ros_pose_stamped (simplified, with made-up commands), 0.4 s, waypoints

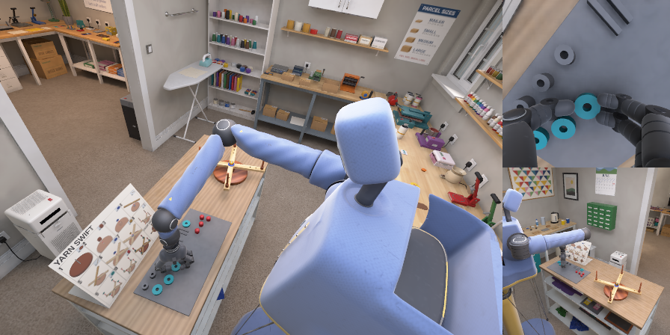R 561 210 15, 0 0 -100, -50 -87 0, 32, tips 0 -29 159, 15 26 160, -15 26 160. Base. Camera 89 475 1093, 40 -65 -65, -78 -61 13
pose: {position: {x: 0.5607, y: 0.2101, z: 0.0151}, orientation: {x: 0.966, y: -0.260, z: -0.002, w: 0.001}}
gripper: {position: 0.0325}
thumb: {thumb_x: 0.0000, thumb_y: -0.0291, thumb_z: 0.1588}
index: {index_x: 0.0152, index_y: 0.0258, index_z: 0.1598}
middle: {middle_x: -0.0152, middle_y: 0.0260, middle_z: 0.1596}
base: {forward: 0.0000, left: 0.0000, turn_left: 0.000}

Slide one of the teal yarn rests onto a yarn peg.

pose: {position: {x: 0.5664, y: 0.2008, z: 0.0418}, orientation: {x: 0.966, y: -0.260, z: -0.002, w: 0.002}}
gripper: {position: 0.0176}
thumb: {thumb_x: 0.0000, thumb_y: -0.0258, thumb_z: 0.1578}
index: {index_x: 0.0152, index_y: 0.0231, index_z: 0.1585}
middle: {middle_x: -0.0152, middle_y: 0.0232, middle_z: 0.1587}
